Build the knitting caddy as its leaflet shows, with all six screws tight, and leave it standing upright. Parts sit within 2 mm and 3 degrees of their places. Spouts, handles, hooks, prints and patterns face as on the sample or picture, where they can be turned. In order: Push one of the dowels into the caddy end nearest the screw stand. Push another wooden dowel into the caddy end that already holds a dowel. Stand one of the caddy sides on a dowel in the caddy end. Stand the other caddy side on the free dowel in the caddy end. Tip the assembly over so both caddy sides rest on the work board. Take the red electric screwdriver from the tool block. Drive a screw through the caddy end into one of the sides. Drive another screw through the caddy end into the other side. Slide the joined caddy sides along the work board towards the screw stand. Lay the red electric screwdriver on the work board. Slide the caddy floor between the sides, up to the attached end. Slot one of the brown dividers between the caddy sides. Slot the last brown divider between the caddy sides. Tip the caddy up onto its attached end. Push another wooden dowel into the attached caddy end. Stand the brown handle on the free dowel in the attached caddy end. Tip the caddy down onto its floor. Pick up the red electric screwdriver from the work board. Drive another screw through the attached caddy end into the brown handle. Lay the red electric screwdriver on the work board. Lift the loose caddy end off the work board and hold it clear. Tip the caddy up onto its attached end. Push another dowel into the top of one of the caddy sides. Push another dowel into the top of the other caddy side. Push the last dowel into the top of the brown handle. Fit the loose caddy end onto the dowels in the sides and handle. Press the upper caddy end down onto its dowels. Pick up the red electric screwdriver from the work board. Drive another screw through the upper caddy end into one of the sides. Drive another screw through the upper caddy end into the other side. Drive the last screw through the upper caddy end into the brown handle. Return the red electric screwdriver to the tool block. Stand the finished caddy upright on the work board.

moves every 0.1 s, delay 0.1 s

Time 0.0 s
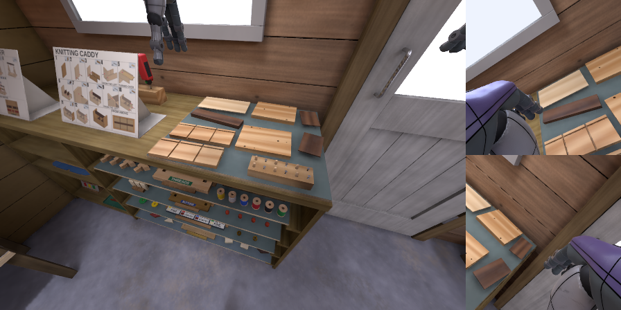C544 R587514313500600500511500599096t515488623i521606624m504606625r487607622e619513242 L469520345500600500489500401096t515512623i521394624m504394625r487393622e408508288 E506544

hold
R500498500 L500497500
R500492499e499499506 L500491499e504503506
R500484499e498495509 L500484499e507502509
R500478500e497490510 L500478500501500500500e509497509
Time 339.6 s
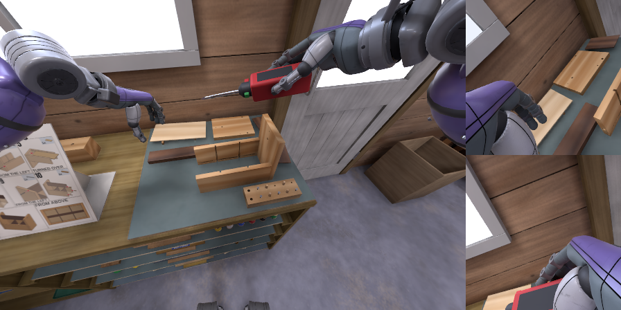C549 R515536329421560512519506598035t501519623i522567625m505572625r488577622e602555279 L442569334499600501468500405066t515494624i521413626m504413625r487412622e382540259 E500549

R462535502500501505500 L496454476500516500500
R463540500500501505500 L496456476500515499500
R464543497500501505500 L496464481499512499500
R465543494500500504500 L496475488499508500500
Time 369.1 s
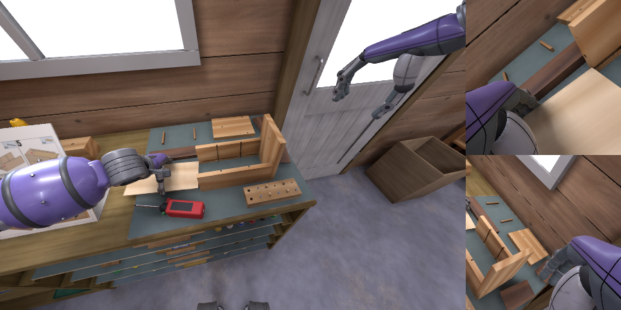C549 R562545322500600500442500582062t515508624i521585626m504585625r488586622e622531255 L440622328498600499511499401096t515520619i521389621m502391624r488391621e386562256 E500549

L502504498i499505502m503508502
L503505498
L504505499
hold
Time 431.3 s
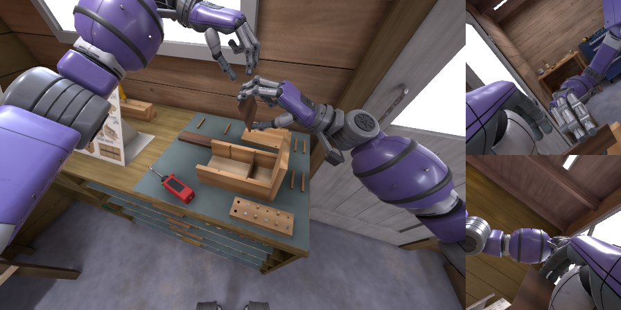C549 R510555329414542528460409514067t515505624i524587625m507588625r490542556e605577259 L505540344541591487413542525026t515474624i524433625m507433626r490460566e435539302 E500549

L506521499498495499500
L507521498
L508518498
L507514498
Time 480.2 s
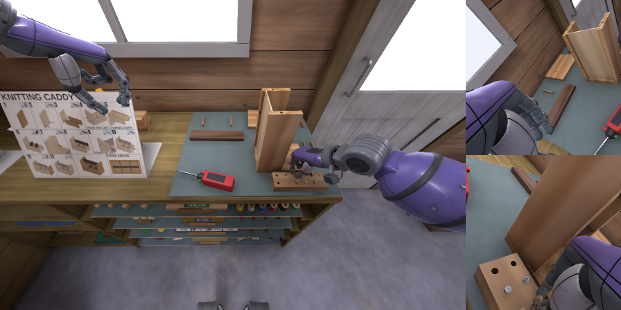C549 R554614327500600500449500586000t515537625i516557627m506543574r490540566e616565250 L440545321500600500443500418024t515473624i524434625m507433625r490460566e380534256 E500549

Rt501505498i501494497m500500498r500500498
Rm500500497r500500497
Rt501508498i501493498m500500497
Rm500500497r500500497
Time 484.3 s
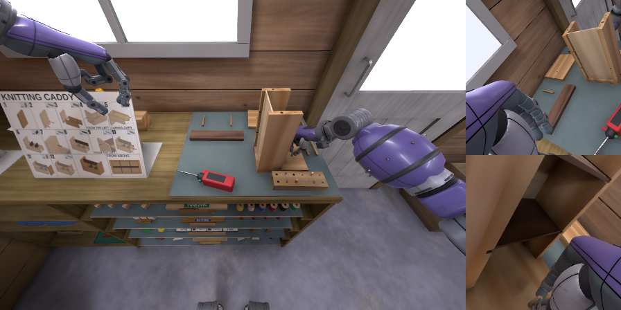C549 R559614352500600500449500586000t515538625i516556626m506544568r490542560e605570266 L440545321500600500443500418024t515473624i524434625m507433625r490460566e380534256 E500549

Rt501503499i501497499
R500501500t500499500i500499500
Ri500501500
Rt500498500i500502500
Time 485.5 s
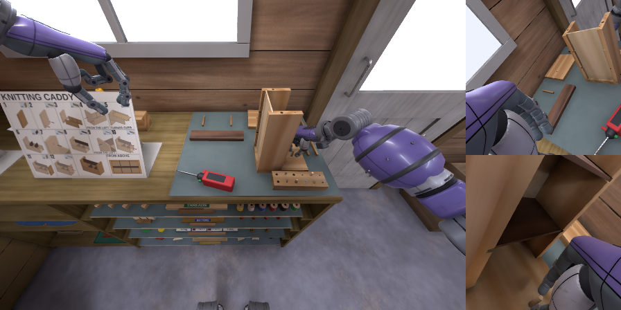C549 R559614352500600500449500586007t515531625i515563626m507543574r490540566e605571266 L440545321500600500443500418024t515473624i524434625m507433625r490460566e380534256 E500549

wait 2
R500498500
R500495500
R501492498
R503489494
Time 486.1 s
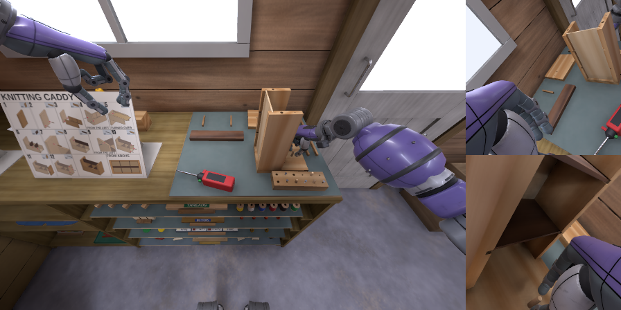C549 R559613352500600500449500586007t515531625i515563626m507543574r490540566e606570266 L440545321500600500443500418024t515473624i524434625m507433625r490460566e380534256 E500549

R504490492
R504494492
R503498494
hold
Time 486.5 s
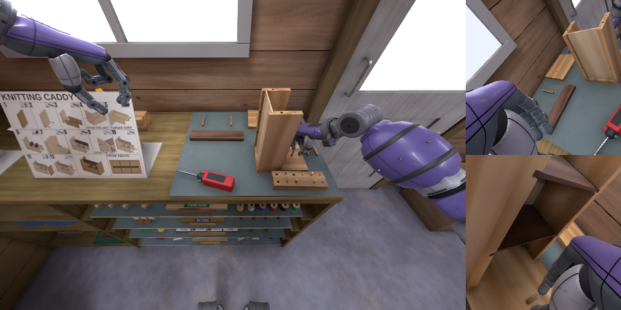C549 R560610349500600500449500586007t515531625i515563626m507543574r490540566e608568263 L440545321500600500443500418024t515473624i524434625m507433625r490460566e380534256 E500549

hold
hold
R500502500
R500504500
R500507500
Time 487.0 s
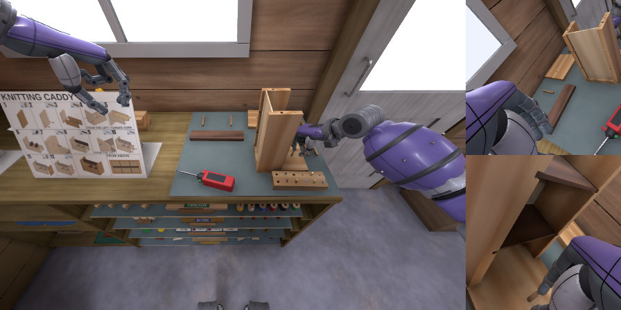C549 R561610349500600500449500586007t515531625i515563626m507543574r490540566e608568263 L440545321500600500443500418024t515473624i524434625m507433625r490460566e380534256 E500549

R500509500
R500511499
R500513499i500500499
R501516498
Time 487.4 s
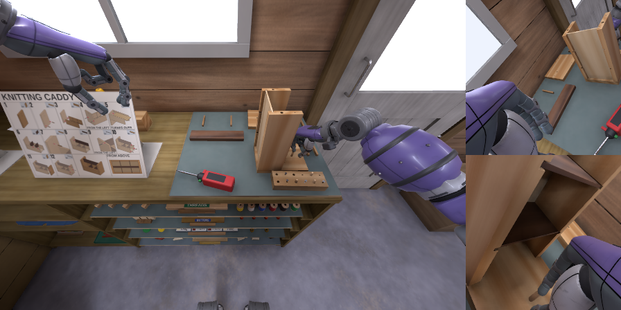C549 R560612349500600502449498586006t515531625i515561625m507543574r490540566e608569263 L440545321500600500443500418024t515473624i524434625m507433625r490460566e380534256 E500549

R501518498i500502500
R501517497
Ri499503502
R501516496i499504502
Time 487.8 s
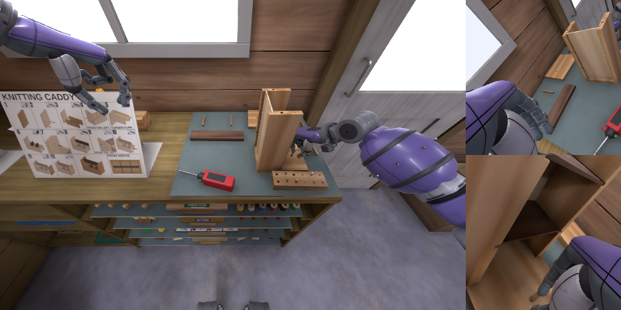C549 R560613350499600503449497586005t515531625i516560624m507543575r490540566e608570263 L440545321500600500443500418024t515473624i524434625m507433625r490460566e381534257 E500549

hold
Ri499505502
Ri499506503
hold
Ri499507503
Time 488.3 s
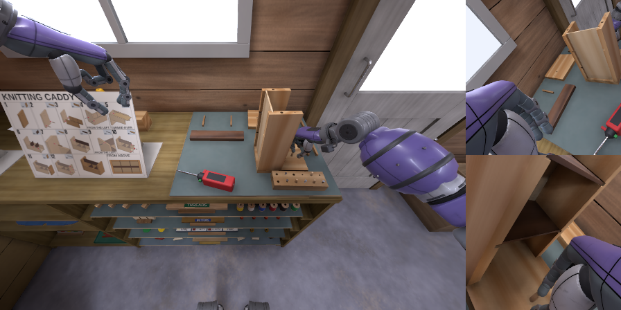C549 R560613350499600503449497586005t515531625i516559625m507543575r490540566e608570263 L440545321500600500443500418024t515473624i524434625m507433625r490460566e381534257 E500549

R501515497i499508502
R501511497
R501505497i499509502
R501495497
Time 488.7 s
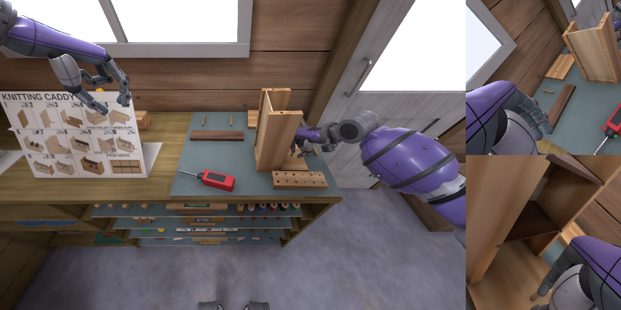C549 R561613349499600502449498586006t515531625i515562626m507543575r490540566e608570263 L440545321500600500443500418024t515473624i524434625m507433625r490460566e380534256 E500549

R500486499i499507501e503490504
R500481501i500499499
R500485500i500496499
R500493499i500495499
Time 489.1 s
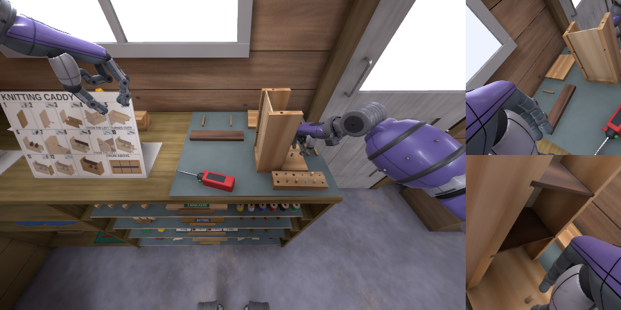C549 R561607349500600500449500586008t515531625i515565626m507543575r490540566e609566264 L440545321500600500443500418024t515473624i524434625m507433625r490460566e380534256 E500549

R500497500i500497499
hold
hold
R500503500
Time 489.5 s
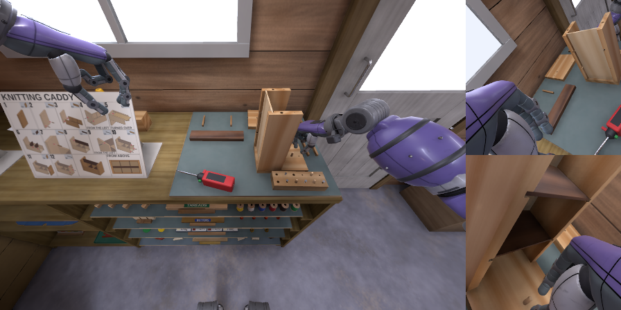C549 R561606349500600500449500586006t515531625i515562625m507543575r490540566e609566264 L440545321500600500443500418024t515473624i524434625m507433625r490460566e380534256 E500549

R500505500
R500508500
R500510500
R500511500
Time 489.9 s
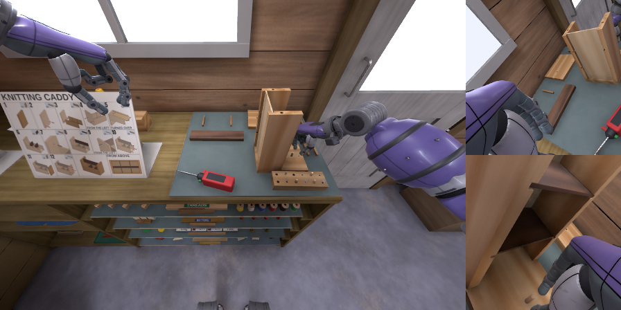C549 R561609349500600500449500586006t515531625i515562625m507543575r490540566e609567263 L440545321500600500443500418024t515473624i524434625m507433625r490460566e380534256 E500549

R500510500
R500510500
R500510500
R500510500
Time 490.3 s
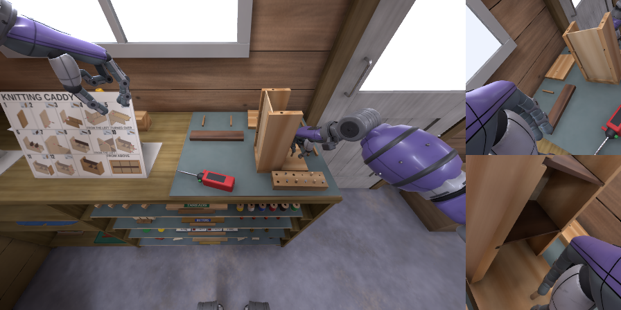C549 R561613349500600500449500586006t515531625i515562625m507543575r490540566e608569263 L440545321500600500443500418024t515473624i524434625m507433625r490460566e380534256 E500549

R500511499
R501514498
R501517498
R501518497i499504502
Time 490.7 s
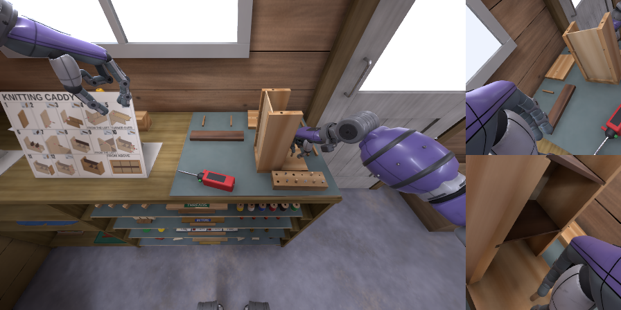C549 R560613350499600503449497586005t515531625i516559624m507543575r490540566e608569263 L440545321500600500443500418024t515473624i524434625m507433625r490460566e380534257 E500549

R501518496
R502518496i499507503
Ri499508503
Ri498509503
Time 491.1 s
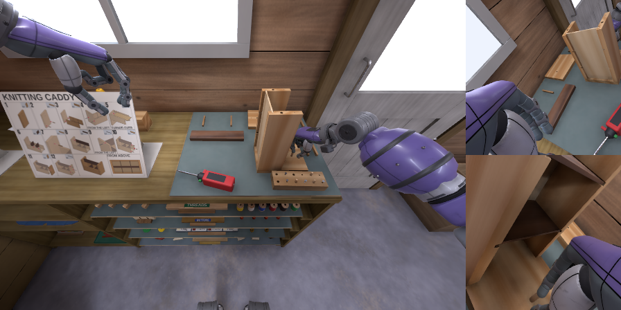C549 R560613350499600503449496586004t515531625i516558624m507543575r490540566e608570263 L440545321500600500443500418024t515473624i524434625m507433625r490460566e381534257 E500549

Ri498510503
Ri498511503
Ri498512503
Ri498513503
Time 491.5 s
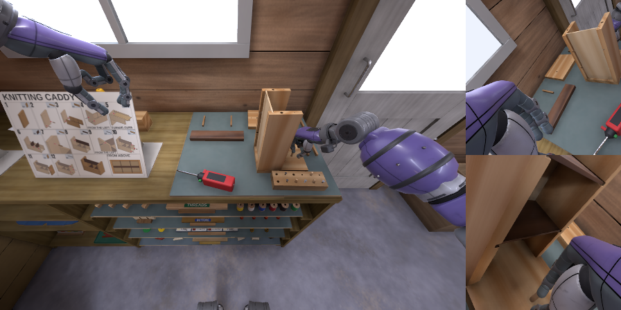C549 R560613350499600503449496586004t515531625i516558625m507543575r490540566e608569263 L440545321500600500443500418024t515473624i524434625m507433625r490460566e381534257 E500549

Ri498514503
R501513497
R501506497i498515503
R501496498i498515502
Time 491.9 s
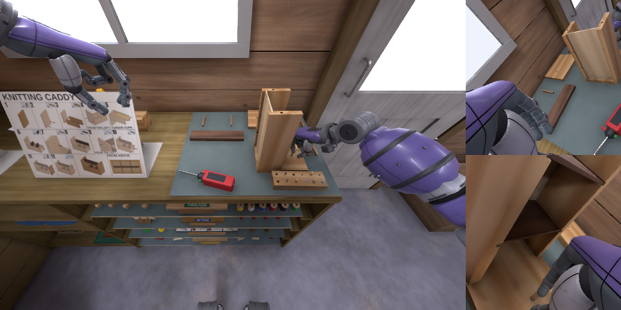C549 R560613349499600502449498586006t515531625i515561626m507543575r490540566e608569263 L440545321500600500443500418024t515473624i524434625m507433625r490460566e380534257 E500549

R501486499
R500479500i500499499
R500483499i501491499
R500491500i501490499
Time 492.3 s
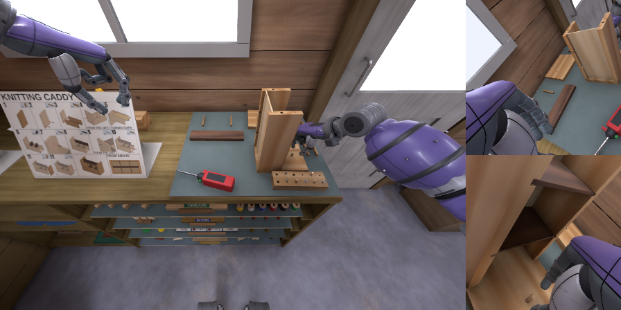C549 R561607349500600500449500586010t515531625i514569627m507543575r490540566e609567264 L440545321500600500443500418024t515473624i524434625m507433625r490460566e380534256 E500549

Ri501493499
hold
hold
R500503500
R500506500
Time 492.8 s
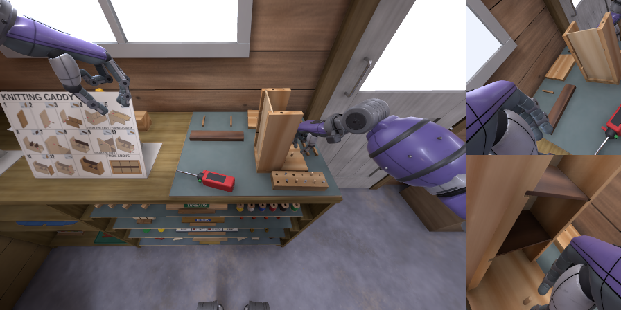C549 R561606349500600500449500586006t515531625i516562626m507543575r490540566e609567264 L440545321500600500443500418024t515473624i524434625m507433625r490460566e380534256 E500549

R500511500
R500514500
R500514500
R500513500
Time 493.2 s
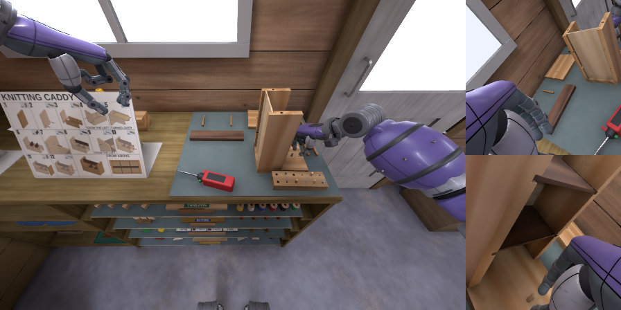C549 R561611349500600500449500586006t515531625i516562626m507543575r490540566e608568263 L440545321500600500443500418024t515473624i524434625m507433625r490460566e380534256 E500549

R500512500
R500511500
R501513499
R501517498
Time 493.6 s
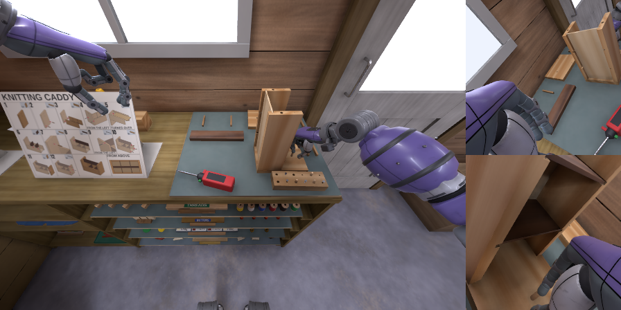C549 R560613350499600502449498586005t515531625i516560625m507543575r490540566e608570263 L440545321500600500443500418024t515473624i524434625m507433625r490460566e380534257 E500549

R501520497i499503501
R502522496i499505502
R502523496i499507502
R502523496
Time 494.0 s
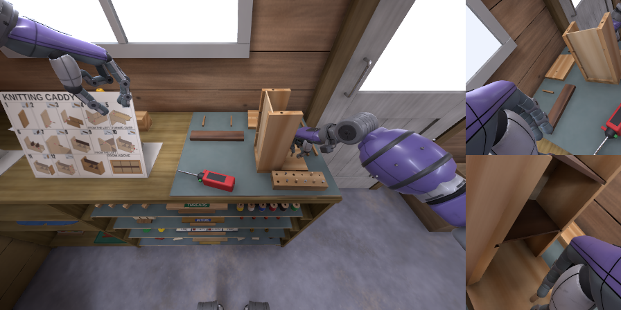C549 R560614351498600504449496586004t515531625i516558624m507543575r490540566e608570263 L440545321500600500443500418024t515473624i524434625m507433625r490460566e381534257 E500549

Ri498509503
Ri498511504
Ri498512504
Ri498513505
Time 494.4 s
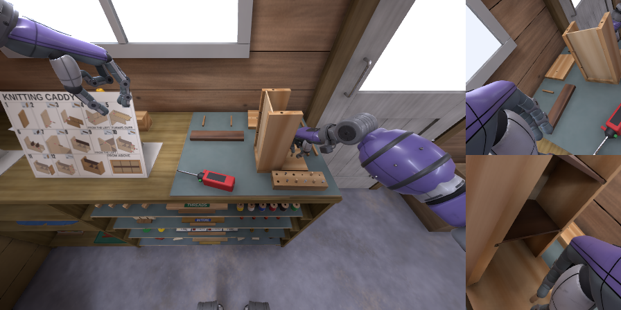C549 R560614351498600504449496586004t515531625i516557623m507543575r490540566e608570263 L440545321500600500443500418024t515473624i524434625m507433625r490460566e381534257 E500549

Ri497514504
Ri497515504
Ri497516504
R502520496i497517504
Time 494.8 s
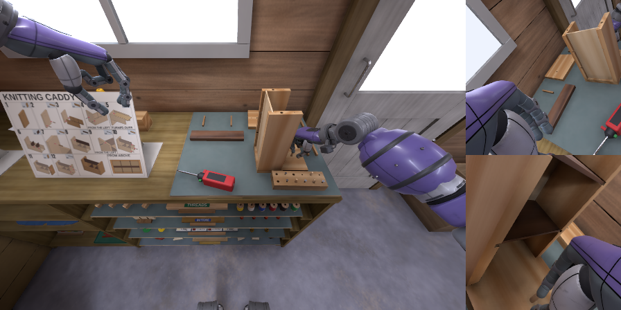C549 R560614351498600504449495586004t515531625i516557624m507543575r490540566e608570263 L440545321500600500443500418024t515473624i524434625m507433625r490460566e381534257 E500549

R502516496i497518504
R502508497i497519503
R502500498i497519502
R501491500i498517501
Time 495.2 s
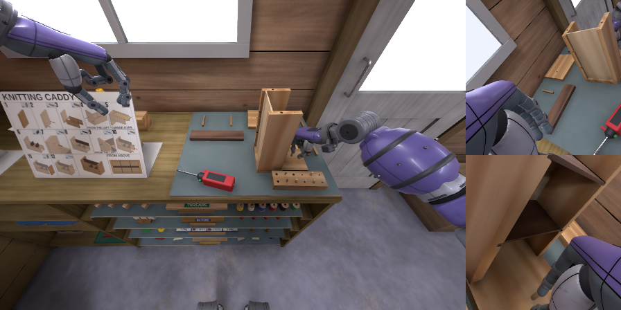C549 R561613349500600501449499586011t515531625i514572628m507543575r490540566e608569262 L440545321500600500443500418024t515473624i524434625m507433625r490460566e380534256 E500549

R500481500i500499499
R500483499i502489498
R500489500i502487498
R500496500i501491498
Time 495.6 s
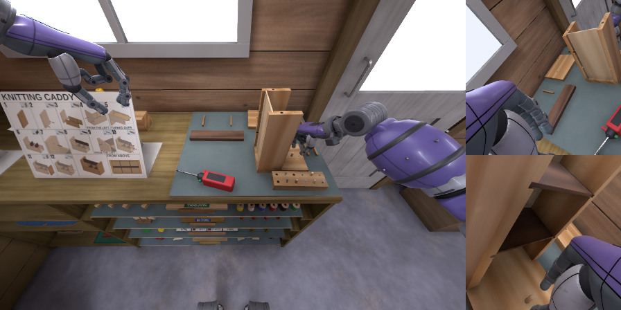C549 R561607349500600500449500586008t515531625i515567626m507543575r490540566e609567264 L440545321500600500443500418024t515473624i524434625m507433625r490460566e380534256 E500549

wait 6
R500501500
hold
hold
R500493496 L507504500501499500500t500495500i500504500m500504500
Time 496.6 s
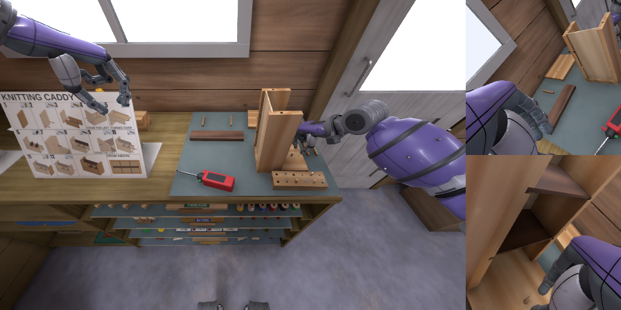C549 R561607349500600500449500586006t515531625i515563625m507543575r490540566e609567264 L440545321500600500443500418024t515473624i524434625m507433625r490460566e380534256 E500549

R500483492500499500500 L515509500503497499500
R501470487 L527515501504495499500t500495500i500504500m500505500
R502459482500499500500 L537521502505493498500t500495500i500505500m500505500
R502453479500498500500e514476493 L543523504507493498500t500496500m500505500e510509520
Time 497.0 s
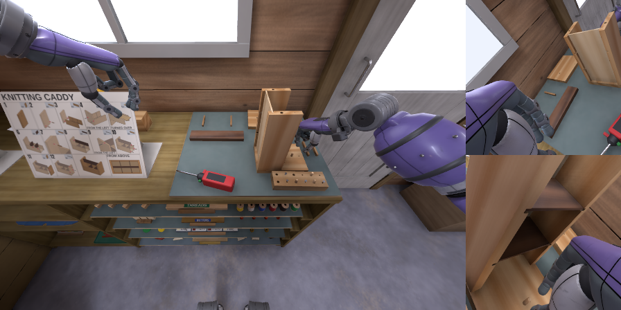C549 R561597345500600501448500586006t515531625i515563625m507543575r490540566e613562261 L448550322501600504447504415015t515468625i524438625m507438625r490460566e382537260 E500549

R501450477499498501500 L546524507507492498500t500499500i499500500m499500500e515511527
R501449477499498501500 L547524509507492497500t500492498i499503499m499503499r500500499
R501448477499498500500 L548525511507492497500t500499500i500502500m500502500r500500501
R501447477499498500500 L547525511507492498500t500495498i500503499m500503499r500501500
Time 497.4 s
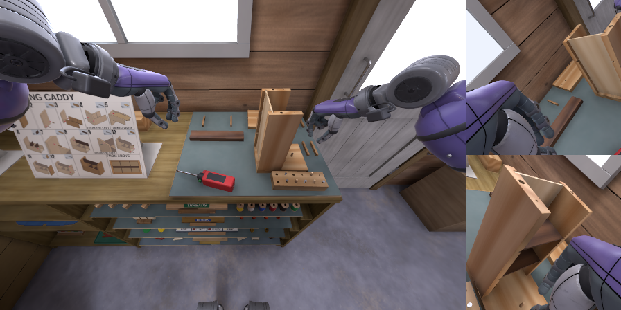C549 R562576335500600501446500584006t515531625i515563625m507543575r490540566e617552259 L468560325503599514458514410006t515462624i523441625m506441625r490460565e391543273 E500549

R502448477500498500500 L547525508507492498500t501490496i499505498m500505498r500500498
R502451478500498500500 L546525503507492498500t500502501i500500501m500500501r500500501
R501454480499498500500 L546527498507492498500i500499501r500500501
R500466485499498501500 L545528494507492498500e545524523
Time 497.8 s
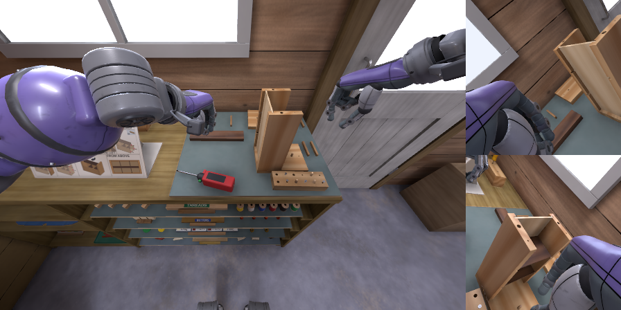C549 R562554325500600501444500583006t515531625i515563625m507543575r490540566e619544260 L488571328504597524469524408000t516458623i523444625m506444625r490460565e409554287 E500549

R500477490 L545529490507492498500m500499500e549524520
R501489495 L545527488508492498500t500501500e552526515
L545528488508491497500e555527510
L545527492508491497500e555523505
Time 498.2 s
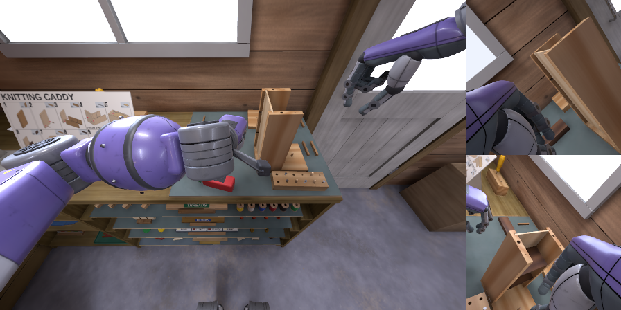C549 R563545321500600500443500582006t515531625i515563625m507543575r490540566e619542261 L508583324503594535482535408006t515463625i523443625m506443625r490460566e431564294 E500549

L546527496507492498500e555521501
L547527498507492498500e556519497
L545528500507492498500e552516493
L537529503506494498500
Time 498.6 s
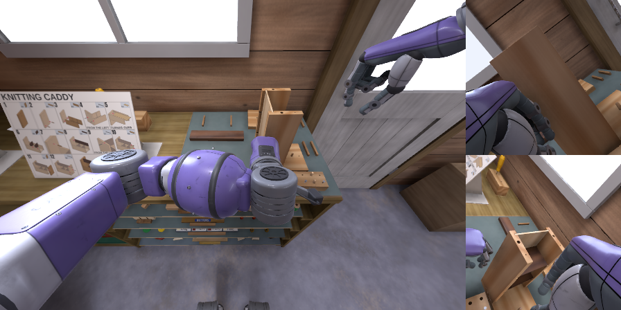C549 R562545321500600500443500582006t515531625i515563625m507543575r490540566e619542261 L527594323501589545495545411006t515464624i523443625m506443625r490460566e454572293 E500549

L528531506505495498500e529518486
L515526507e514521484
L505519506e503518486
L500511503e499511492
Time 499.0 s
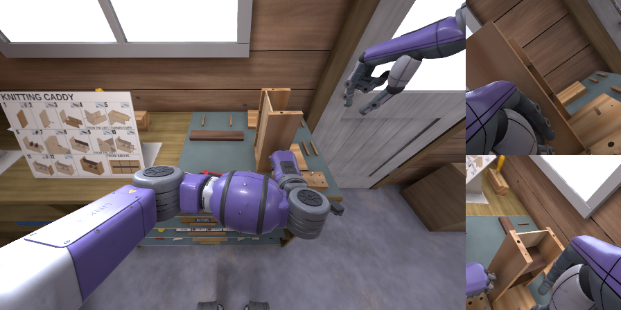C549 R562545321500600500443500582006t515531625i515563625m507543575r490540566e619542261 L537606326499587550501550413006t515464624i523443625m506443625r490460566e463580287 E500549

L499504501500500500500
hold
hold
hold
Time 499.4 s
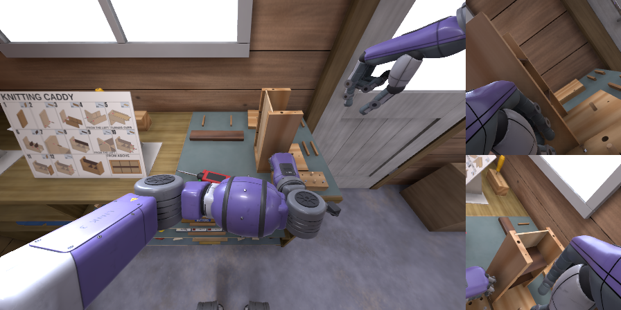C549 R563545321500600500443500582006t515531625i515563625m507543575r490540566e619542261 L537607326499587550501550413006t515464624i523443625m506443625r490460566e462581287 E500549

hold
R500499500
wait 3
L500500502
L500500504
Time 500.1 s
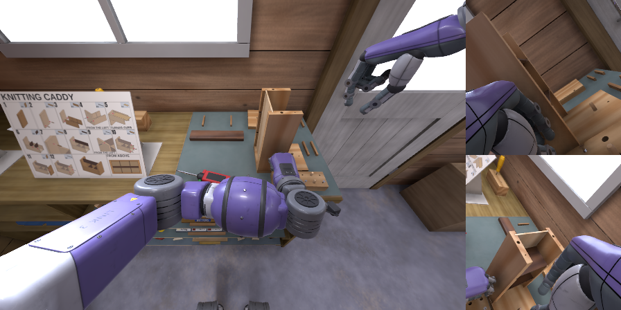C549 R563545321500600500443500582006t515531625i515563625m507543575r490540566e619542261 L537607326500587550501550413006t515464624i523443625m506443625r490460566e462581287 E500549

L500500506
L500500507
L499500509
L499500511
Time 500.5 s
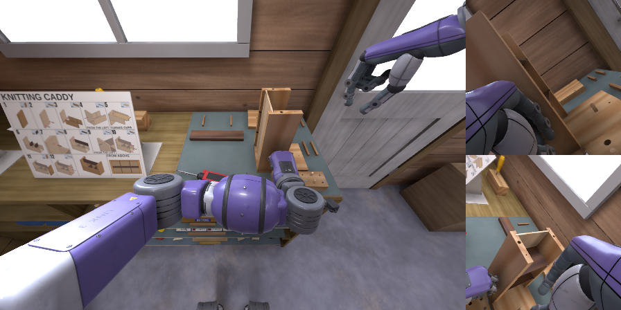C549 R563545321500600500443500582006t515531625i515563625m507543575r490540566e619542261 L537607329499587550501550413005t515464624i523443625m506443625r490460566e462580287 E500549

R500500501 L500500512
L500500511
L500499507
L500497503m501498501
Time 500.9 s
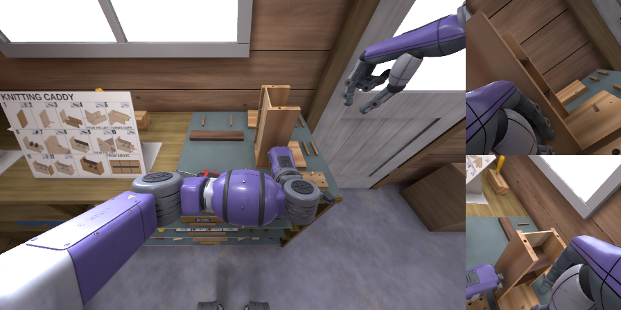C549 R563545321500600500443500582006t515531625i515563625m507543575r490540566e619542261 L537607333499587550501550413005t515464624i523443625m506443625r490460566e462580288 E500549

L500492496
L501487489
L501487487m499500500
L500489488e502496502
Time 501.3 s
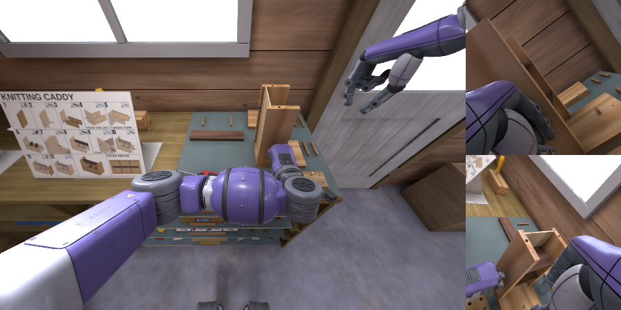C549 R563545321500600500443500582006t515531625i515563625m507543575r490540566e619542261 L537603331500587550501550413006t515464624i523443625m507442626r490460566e462579288 E500549

L500494493
hold
hold
hold
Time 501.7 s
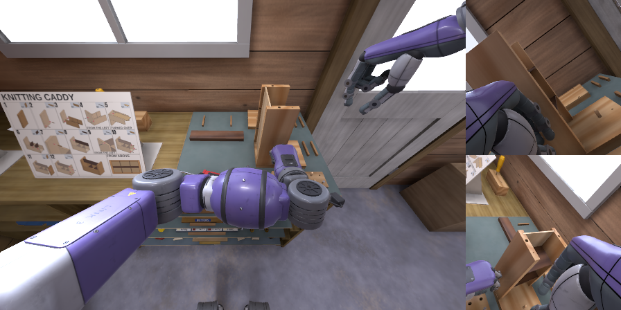C549 R563545322500600500443500582006t515531625i515563625m507543575r490540566e619542261 L537601328499587550501550413006t515464624i523443625m506442626r490460566e463578289 E500549

hold
Rt500495501i500506502m499500504
Rt500482502i499520502m499504520
Rt500468501i505532501m498525542
Rt500464498i507533498m499549545
Rt500472496i507524497m500553529
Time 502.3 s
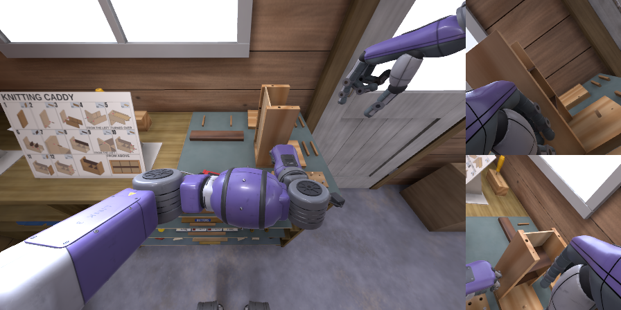C549 R563545322500600500443500582047t515509627i517588628m504554607r490540566e619542261 L537601328499587550501550413006t515464624i523443625m506442626r490460566e463578289 E500549

Ri505513497m502540509
Rm502521500
hold
L500498500
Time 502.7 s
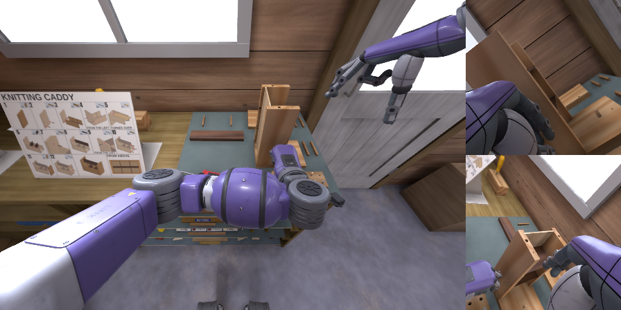C549 R563545322500600500443500582096t515488623i523606624m506604625r490540566e619542261 L537601328499587550501550413006t515464624i523443625m506442626r490460566e463578289 E500549

Rm500501500 L500492500
L500483500
L500468500
L500457500e506480512
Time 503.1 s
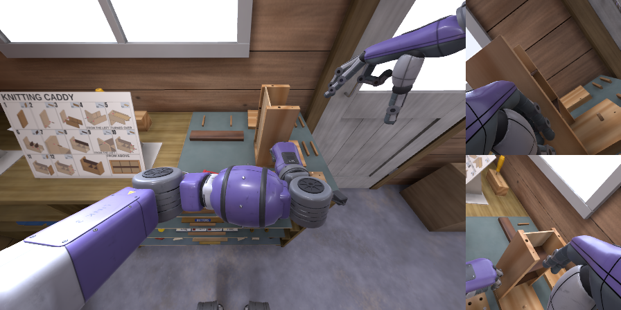C549 R563545322500600500443500582096t515487623i524606624m506606625r490540566e619542261 L537596328499587550501550413006t515464624i523443625m506442626r490460566e463576290 E500549

L500449500e507464520
L500447500e506452524
L501448500e505443523
L500450500e503431520
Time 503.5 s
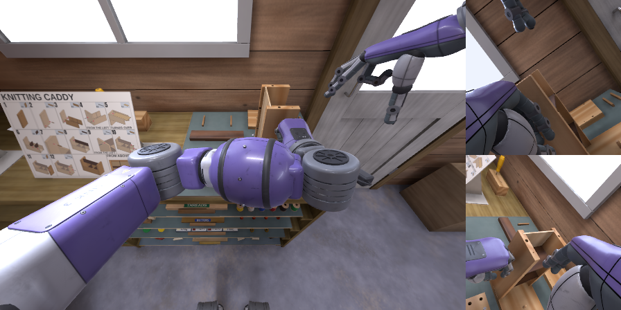C549 R563545321500600500443500582096t515487623i524606624m506606625r490540566e619542261 L537574328500587550501550413006t515464624i523443625m506442626r490460566e466557299 E500549

L500462499e500441513
L499477500e500463506
L500489500e500482502
hold
